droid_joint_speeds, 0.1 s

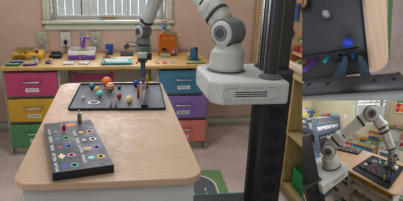R joints 50 44 108 1 29 -43, 387 -395 75, 0 0 -100, -14 -99 0, 27. Torso joints 568. Base. Camera 527 1598 553, -9 -95 -30, -100 9 1

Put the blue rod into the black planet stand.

[-0.01, 0.07, -0.01, 0.00, -0.06, 0.01, 0.76, -0.001, 0.000, 0.000, 0.00]
